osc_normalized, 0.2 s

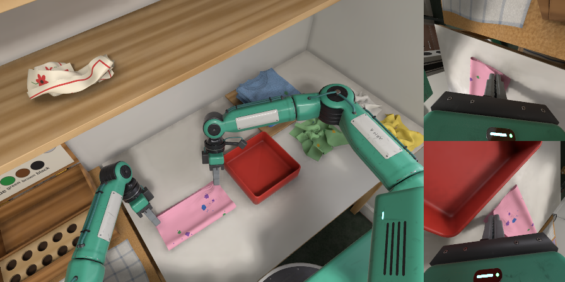R 561 63 28, -42 28 -86, -78 38 50, 2. L 550 304 27, -55 -16 -82, 83 4 -56, 2. Base. Camera 134 279 938, 52 -26 -81, -53 -84 -7

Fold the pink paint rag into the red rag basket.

[0.002, 0.002, 0.001, 0.000, 0.000, 0.000, 0.79, 0.000, 0.000, 0.000, 0.000, 0.000, 0.000, 0.69, 0.000, 0.000, 0.000]
